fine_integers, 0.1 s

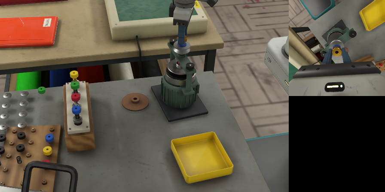R 551 35 272, 0 0 -100, 45 90 0, 31. Base. Camera 920 1184 1020, -16 -75 -64, -98 21 0
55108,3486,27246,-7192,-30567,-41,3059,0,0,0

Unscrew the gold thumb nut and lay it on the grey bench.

55051,3572,28422,-7233,-30562,-44,0,-27,0,0
